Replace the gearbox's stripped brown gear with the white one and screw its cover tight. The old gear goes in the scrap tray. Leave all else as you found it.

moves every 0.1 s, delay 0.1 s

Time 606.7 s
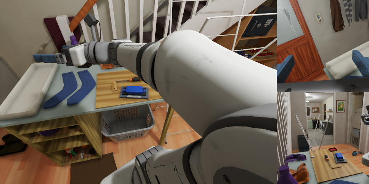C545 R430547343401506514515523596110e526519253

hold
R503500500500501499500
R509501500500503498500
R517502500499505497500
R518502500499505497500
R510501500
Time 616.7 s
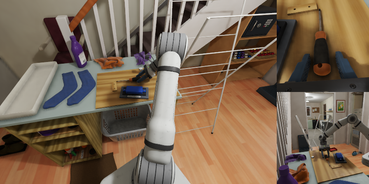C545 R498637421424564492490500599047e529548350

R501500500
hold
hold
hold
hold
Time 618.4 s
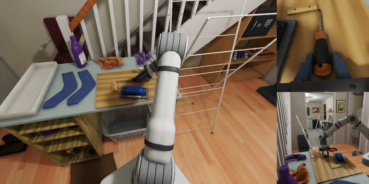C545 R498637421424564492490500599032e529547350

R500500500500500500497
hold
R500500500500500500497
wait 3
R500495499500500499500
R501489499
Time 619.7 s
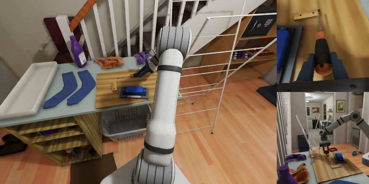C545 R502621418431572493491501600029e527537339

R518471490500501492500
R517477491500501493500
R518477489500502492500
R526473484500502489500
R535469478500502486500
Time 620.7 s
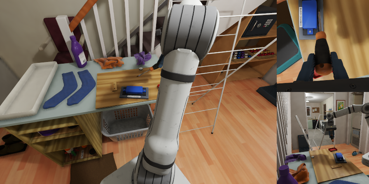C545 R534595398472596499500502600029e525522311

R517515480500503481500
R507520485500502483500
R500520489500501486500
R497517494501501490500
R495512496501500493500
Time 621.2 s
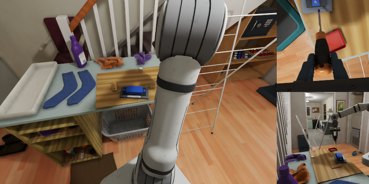C545 R538603390498600500504500600029e520519303

R495507498500500497500
R495504500
R493503501
R490502500
R487498500
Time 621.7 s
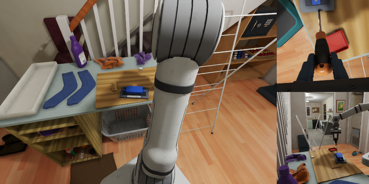C545 R535607390502600500505500600029e519519303

R486494500
R483491500
R480490500500500501500
R477491500
R475492500
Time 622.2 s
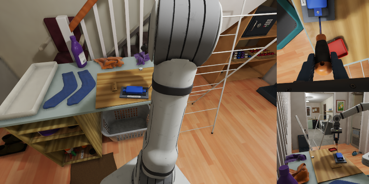C545 R527603390502600500505500600029e517518301

R473494500500500501500
R473496500
R478498500
R485499501
R493500501500500502500
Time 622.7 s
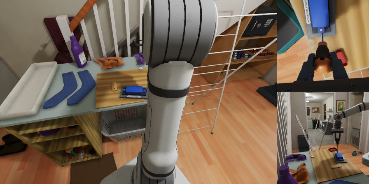C545 R514600390502600500505500600028e514518300

hold
R500500500
R500500500500500500497
hold
R500499500500500500490
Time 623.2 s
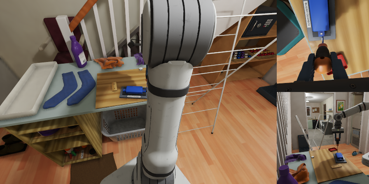C545 R513600390501600500505500600028e514518300

R501493500500500500490
R503485500500500500490
R503481500
R501483499500504500500
R497489499501524500500
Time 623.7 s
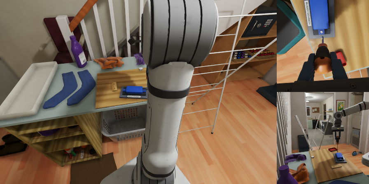C545 R514594390500600500505500600027e514518298

R495495498501544500500
R493498498501555499500
R491498497500557499500
R491498497501557500500
R493498498501554500500
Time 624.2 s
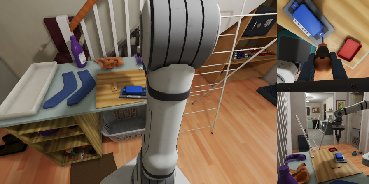C545 R510592388501600500578500563027e514517297

R496499499500535500500
hold
R500500500500502500500
hold
hold
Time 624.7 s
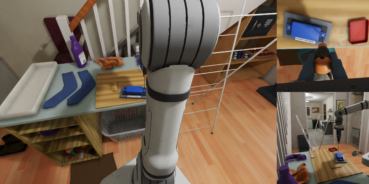C545 R509592388500600500597500526027e514517297

hold
R500502500
R500504500
R500505499
R500505499
R500504499
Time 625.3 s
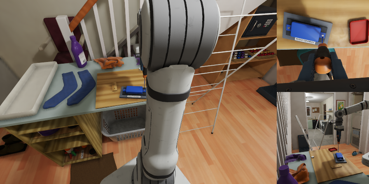C545 R509593388500600500597500526027e514517297

R500504500
R500504500
R500504500
R500504500
R500505500
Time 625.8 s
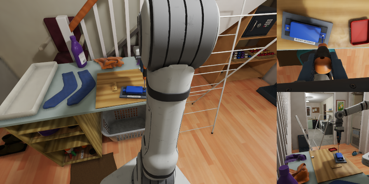C545 R509596388500600500597500526027e514517297

R500505500
R500500500
hold
hold
hold
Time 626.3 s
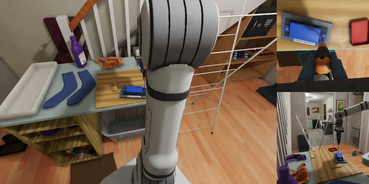C545 R509596388500600500597500526027e514517298

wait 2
R501502499
R501504499500496500500
R501504500499478500500
R502504500499459500500
R502504500499448500500
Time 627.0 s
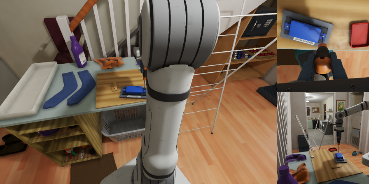C545 R509596388500600501589500546027e514517297

R502504501499445500500
R500504502498445499500
R500504503498446499500
R501504501499445500500
R501504501499445500500
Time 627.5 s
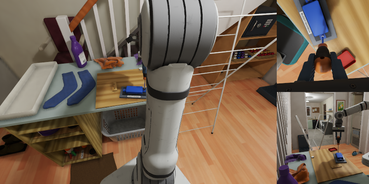C545 R509596389500600500512500599027e514518298

R500503502499445500500
R501503502499445500500
R500503502499445500500
R500503502499445500500
R498503502499445499500
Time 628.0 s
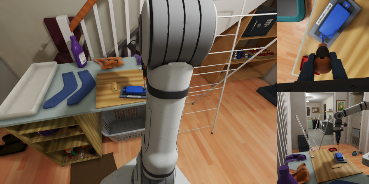C545 R509596390499600500424499565027e514518299

R498503500500446499500
R499503500500446500500
R499503501499445500500
R499503501499445500500
R499503499500445500500
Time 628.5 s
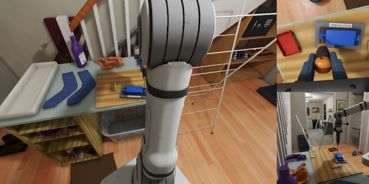C545 R508596390500600500407500463027e513518300

R499503499500445500500
R498504500499445499500
R498504500499445499500
R499504498500445500500
R501504498500445501500
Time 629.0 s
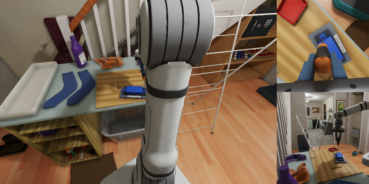C545 R508596389501600500470500404027e513518299

R501504499499449501500
R500504500499467500500
hold
hold
hold
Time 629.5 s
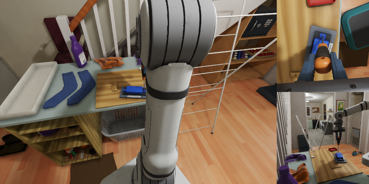C545 R508596389500600500528500404027e513518298

R500500501
R501496501500503500500
R501495501500521500500
R500497501501542499500
R500499501501552499500
R500500501501554499500
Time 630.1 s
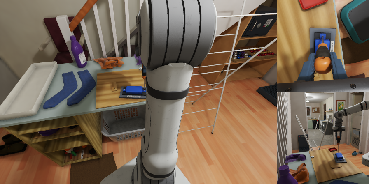C545 R508595389501600500488500401027e513518298

R502500501501554500500
R501500501501554500500
R502500502500554500500
R502500501500554500500
R501500501500554499500
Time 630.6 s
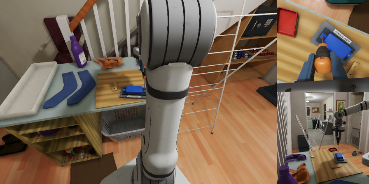C545 R509595390500600500411500454027e514518299

R500499499501554499500
R500500499501554499500
R502500498501554500500
R502500499501554500500
R502499499501554500500
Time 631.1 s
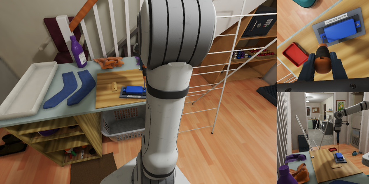C545 R509595389500600500413500549027e514518298

R501500498501554500500
R501500499500555500500
R500499500500555499500
R499500499501554499500
R499500498501554499500
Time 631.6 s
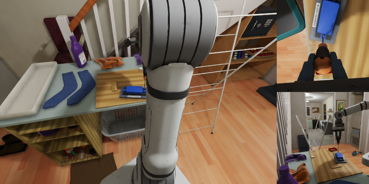C545 R509595389501600500493500600027e514518298

R500499498501554500500
R500500499501554500500
R498500499501554499500
R498499498501554499500
R499500499501551500500
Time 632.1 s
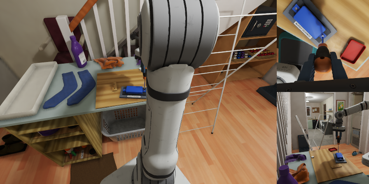C545 R509595388501600500579499561027e513517297

R500504500500533500500
R500507501
hold
R500503500
R500503500500500500500
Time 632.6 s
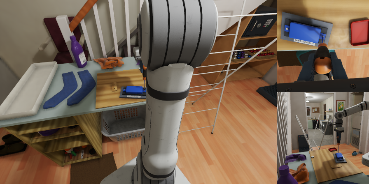C545 R509596388501600500596499526027e513518298

hold
hold
R500503499500478500500
R502503499500456501500
R502503500499445501500
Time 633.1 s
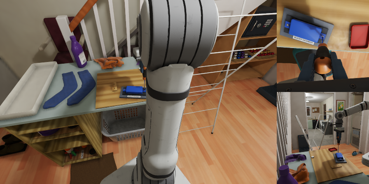C545 R509596388500600501579499561027e514517297

R500503502498444500500
R500503502498445500500
R502503500499445501500
R501503500499445501500
R500503500499444500500
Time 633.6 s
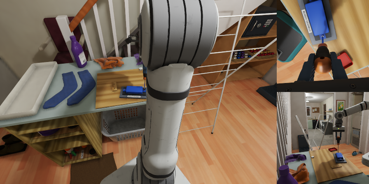C545 R509596389500600501503499600027e514517298

R500503502498444500500
R500504501498445500500
R500504501498445500500
R500504500499445500500
R500504500499444500500
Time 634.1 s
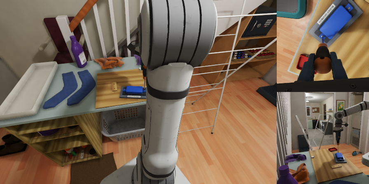C545 R509596390500600501418499557027e514518299

R499504499499444499500
R499504501498445499500
R499504501498445499500
R500504501498445500500
R500504499499444500500
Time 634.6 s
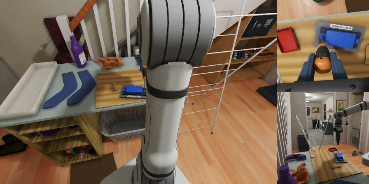C545 R508596390499600500411500454027e514518299

R499504499499444499500
R499504498500445499500
R499504499499445499500
R501504499499444500500
R501504499499444500500
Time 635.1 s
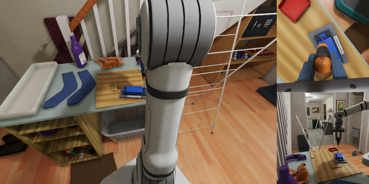C545 R508596389500600500480500402027e513518299

R501504498500448500500
R500504499500467499500
R500504500500487499500
hold
hold
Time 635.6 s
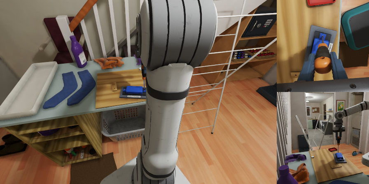C545 R508596389500600500528500404027e513518298

R501500500
R500496501500503499500
R500496502500521499500
R500497502500541499500
R501499501501551500500
R501500501501554500500
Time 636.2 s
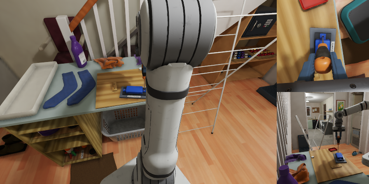C545 R508595389501600500489500401027e513518298

R501500500501554500500
R500500502500554499500
R501499501500554499500
R502500500501554500500
R502500500501554500500
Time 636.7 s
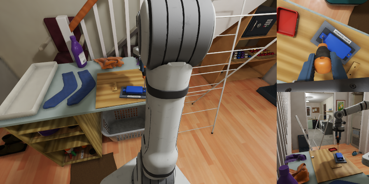C545 R509595390501600500407501463027e513518299

R502500499501555500500
R502500500500555500500
R502500500500554500500
R500500499501554499500
R500500498501554499500
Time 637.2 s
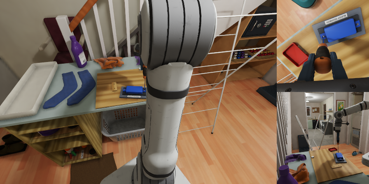C545 R509595390500600500413500549027e514518299

R501499498501554500500
R501499499501554500500
R501500500500554500500
R499500499500554499500
R499500498501555499500
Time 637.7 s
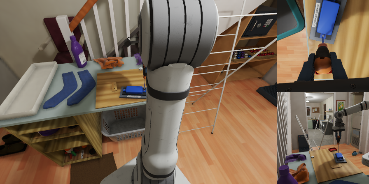C545 R510595389500600500493500600027e514518298

R499499498501555499500
R500499498501554500500
R500500499501554500500
R498500499501554499500
R498500499501551499500
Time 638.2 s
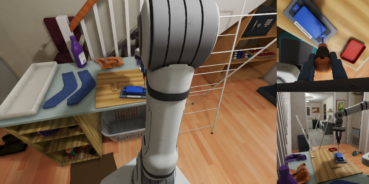C545 R509595388500600500579500561027e514517297

R499504501500532500500
R500507500500509500500
R501506499500480500500
R502504499500458501500
R502504501499447501500
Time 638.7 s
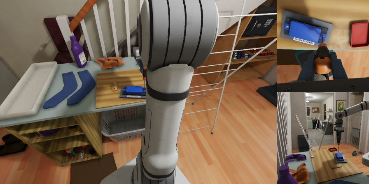C545 R509596388500600501584499554027e514517297

R501504502498445500500
R501504501499445500500
R500504501499445500500
R500504501499445500500
R500504502498445500500
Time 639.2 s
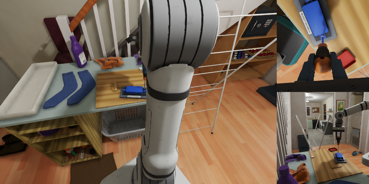C545 R509596389500600501503499600027e514518298

R500504500499444500500
R500504500499444500500
R500504500499445500500
R500504502498445500500
R500504502498445500500
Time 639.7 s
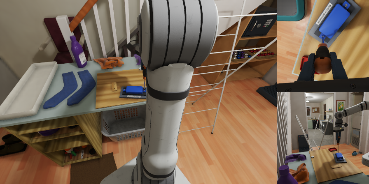C545 R509596389500600501424499565027e514518298

R500504502498444500500
R500504500499444500500
R498504499500445499500
R499504499500445499500
R499504500499445499500
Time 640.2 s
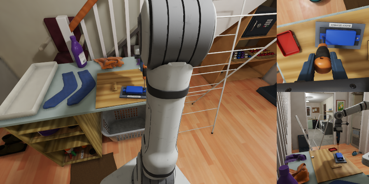C545 R508596390500600501404500472027e513518299

R500504500499445500500
R499504499499444499500
R499504499499444499500
R500504500499445500500
R500504499499445500500
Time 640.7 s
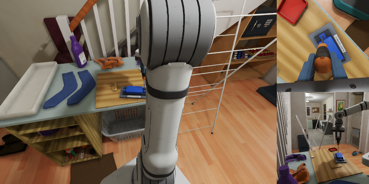C545 R508596389500600500470500405027e513518299

R501504498500448500500
R501504499500466500500
hold
hold
R500504501500499499500
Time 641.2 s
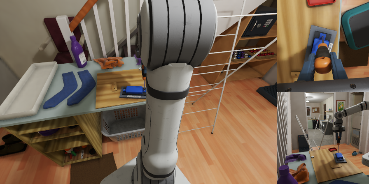C545 R508596389500600500528500404027e513518298

R500503501
R500500501
R500496499501503499500
R500496500501521499500
R500497501501541499500
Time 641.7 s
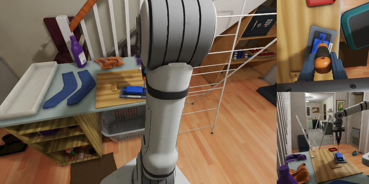C545 R508595389500600500523500403027e513517298

R501500503500552500500
R501500502500554500500
R501500500501554500500
R500500500501554499500
R500499500501554499500
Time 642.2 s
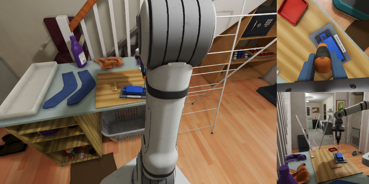C545 R508595389500600500436501424027e513518298

R502500502500554500500
R502500500501555500500
R502500499501555500500
R502499498501554500500
R502500500500554500500
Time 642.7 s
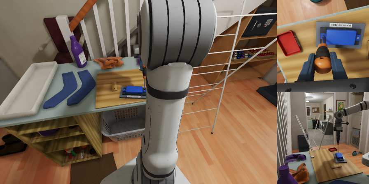C545 R509595389500600501401500512027e514518298

R502500500500554500500
R500500499501554499500
R500500498501554499500
R500500498501554500500
R500500499501554500500
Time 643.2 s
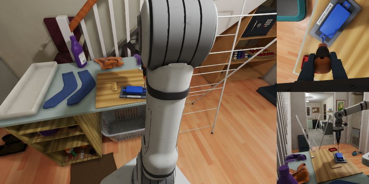C545 R509595389501600500455500589027e514518298

R501499498501555500500
R499499500500555499500
R500499500500554500500
R499500499501554500500
R499500498501554499500
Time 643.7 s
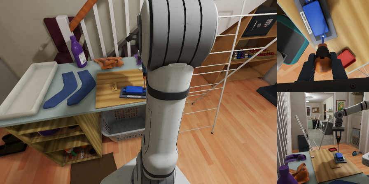C545 R509595388500600500550500587027e514517297

R498500498501554499500
R498501499501551499500
R500503500500532500500
R500506500500509500500
R500506500500480500500
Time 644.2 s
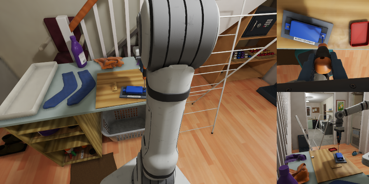C545 R509596388500600500596500527027e514517298

R500504500499458500500
R502504502498447501500
R502504502498445501500
R502504501499445501500
R500504501499445500500
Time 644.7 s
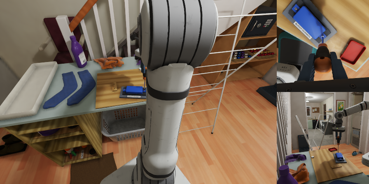C545 R509596389500600500549500587027e514518298

R500504500499445500500
R500504500499445500500
R500504500499445500500
R500504501498444500500
R500504501498444500500
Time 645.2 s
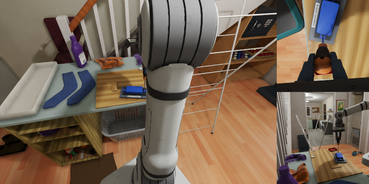C545 R509596389500600501455499589027e514518298

R500504501498445500500
R500504501498445500500
R500504500499445500500
R500504500499445500500
R498504500499444499500
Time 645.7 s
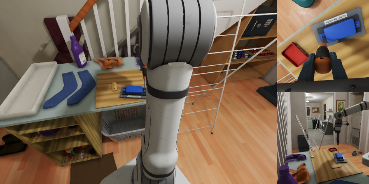C545 R509596390500600501401499512027e514518299

R499504500499444499500
R500504500499445500500
R500504499499445500500
R499504499499445499500
R499504500499444499500
